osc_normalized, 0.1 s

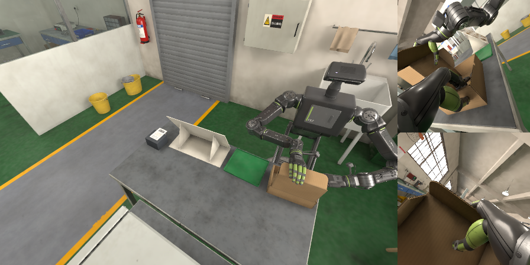R 625 -58 1009, 81 11 -58, 58 7 81, 75, tips 15 3 125, 21 93 125, 4 93 126, -13 94 122, -27 92 108. L 477 65 860, 14 -45 -88, -26 84 -47, 7, tips 13 -33 124, 23 -53 124, 4 -57 125, -10 -42 56, -22 -42 51. Base. Camera 1277 -226 1825, -63 -37 -69, -48 88 -3

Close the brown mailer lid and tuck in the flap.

[0.003, 0.000, -0.042, -0.001, -0.013, -0.001, -0.61, 0.000, 0.000, 0.000, 0.000, 0.000, 0.000, 0.000, 0.000, 0.000, 0.000, 0.000, 0.000, 0.000, 0.000, 0.000, 0.000, 0.000, 0.000, 0.000, 0.000, 0.000, 1.00, 0.000, 0.000, 0.000, 0.000, 0.000, 0.000, 0.000, 0.000, 0.000, 0.000, 0.000, 0.000, 0.000, 0.000, 0.000, 0.000, 0.000, 0.000]
